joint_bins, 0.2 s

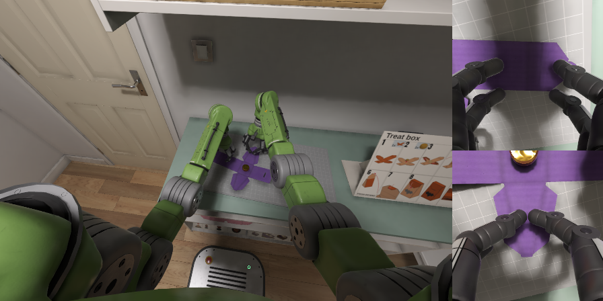R joints -12 47 15 36 134 138 70, 609 -52 852, -22 7 -97, 32 95 0, 0, tips 18 -8 147, 18 9 147, -18 49 147, -18 -49 146. L joints -12 6 56 44 50 -134 -46, 561 99 846, 0 0 -100, 31 95 0, 50, tips 18 33 147, 18 -33 147, -18 -33 147, -18 33 147. Torso joints 677. Base. Camera 107 11 1515, 58 9 -81, 15 -99 0

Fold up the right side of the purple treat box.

128 126 131 129 126 131 126 0 128 128 128 128 128 128 128 128 128 128 128 128 128 128 128 128 128 128 128 101 128 128 128 128 128 128 128 128 128 128 128 128 128 128 128 128
